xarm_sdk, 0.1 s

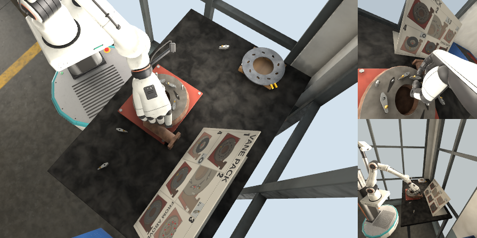R 658 174 46, 6 2 -100, 97 -23 6, 10, tips 24 43 154, 25 85 157, 9 62 95, -14 59 84, -30 58 76. Base. Camera 940 62 881, -27 17 -95, 54 84 0
arm.set_servo_cartesian([657.5, 173.5, 45.9, 176.7, -1.8, 76.8])
arm.set_gripper_position(61)
arm.move_thumb(24.3, 42.9, 154.0)
arm.move_index(25.1, 85.4, 156.9)
arm.move_middle(9.3, 62.4, 94.6)
arm.move_ring(-13.8, 58.9, 84.2)
arm.move_little(-30.4, 57.7, 76.2)
base.move(0.0, 0.0, 0.0)

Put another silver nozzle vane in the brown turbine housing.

arm.set_servo_cartesian([658.0, 173.0, 54.7, 176.7, -1.8, 76.8])
arm.set_gripper_position(79)
arm.move_thumb(24.3, 41.7, 154.1)
arm.move_index(25.1, 88.4, 155.9)
arm.move_middle(9.3, 61.4, 98.5)
arm.move_ring(-14.3, 58.9, 88.2)
arm.move_little(-30.4, 57.2, 79.2)
